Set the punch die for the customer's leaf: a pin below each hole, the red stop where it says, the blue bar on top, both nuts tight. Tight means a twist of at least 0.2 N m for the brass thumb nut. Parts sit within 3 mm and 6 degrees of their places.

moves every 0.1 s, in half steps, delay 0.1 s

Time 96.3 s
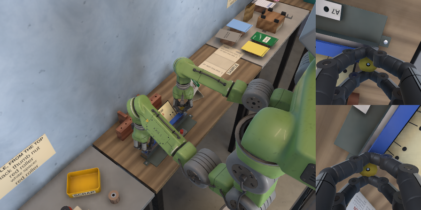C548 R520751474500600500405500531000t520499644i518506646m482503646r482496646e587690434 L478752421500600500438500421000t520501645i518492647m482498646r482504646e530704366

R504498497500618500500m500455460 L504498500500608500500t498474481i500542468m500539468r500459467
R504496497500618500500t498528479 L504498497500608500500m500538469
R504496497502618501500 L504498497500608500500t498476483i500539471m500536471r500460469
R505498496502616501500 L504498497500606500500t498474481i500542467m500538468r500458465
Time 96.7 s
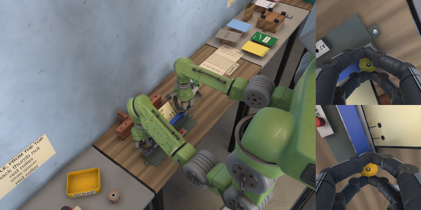C548 R520751474500600500454500589000t520499644i518506646m482503646r482497646e587687434 L478752421500600500402500481000t520500644i518492646m482499645r482505647e530706366

R505498496499618502500 L504498497502608501500r500457464
R504498497499618502500t498526480 L504498497502608501500
R502498497500618500500t498523483i500455462m500457462r500543462 L504498497500608500500t498475482i500542468m500537470r500458466
R502498497500620500500t498510492i500470478m500472479r500528479 L504498497500608500500t498489491i500528482m500521484r500473481
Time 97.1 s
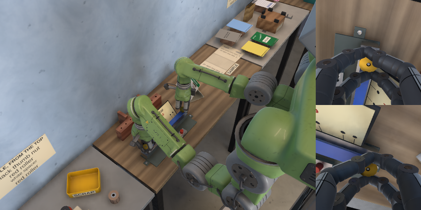C548 R521751474499600500539500592000t520502642i518507647m482503646r482497646e587683433 L478752421500600500418500557000t521500644i518491647m482500645r482505647e529709367

R502498497500598500500t499487502i500499495m500502496r500497496 L504498497500580500500t498511500i500501496m500493498r500501495
R502498497498534499500t499474505i500517500m500521501r500478501 L503498499500498500500t499524502i500484500m500476502r500518499
R500498496498474499500t499475505i500519500m500520501r500474502 L502496501500424500500t499523503i500482501m500474503r500521501
R498498495500450500500t499474506i500521502m500516502r500471504e495502502 L502494501502392501500t499520503i500480503m500474504r500523503e500490500
